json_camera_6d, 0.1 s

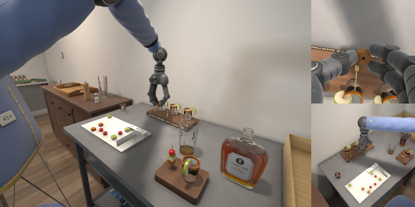R 18 -6 828, -2 95 33, -78 -21 58, 15, tips 0 -19 176, 15 18 178, -15 19 178. Base. Camera 401, 1 -95 -32
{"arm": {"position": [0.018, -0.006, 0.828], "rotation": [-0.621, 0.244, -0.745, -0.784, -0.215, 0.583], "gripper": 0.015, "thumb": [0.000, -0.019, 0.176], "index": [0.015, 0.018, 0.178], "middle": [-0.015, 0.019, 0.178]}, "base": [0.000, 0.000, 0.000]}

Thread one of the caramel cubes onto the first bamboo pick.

{"arm": {"position": [0.070, -0.013, 0.819], "rotation": [-0.654, 0.238, -0.718, -0.756, -0.217, 0.617], "gripper": 0.001, "thumb": [0.000, -0.014, 0.174], "index": [0.015, 0.014, 0.177], "middle": [-0.015, 0.015, 0.177]}, "base": [0.000, 0.000, 0.000]}
